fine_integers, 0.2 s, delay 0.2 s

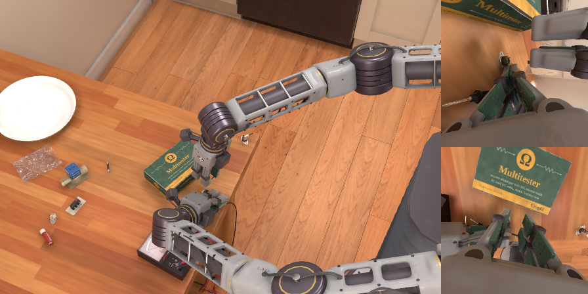R 695 82 73, 16 0 -99, -30 -95 -5, 27. L 651 113 18, -18 -81 -56, -5 -56 83, 0. Camera 301 874 1429, 23 -53 -82, -92 -39 -1
69456,8245,7316,-30638,4857,-2462,2719,65138,11294,1766,21601,-1579,-1689,0

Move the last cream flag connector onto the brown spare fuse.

68951,771,8184,-30361,6857,-2164,0,64925,11367,-704,21935,-1401,-1927,0
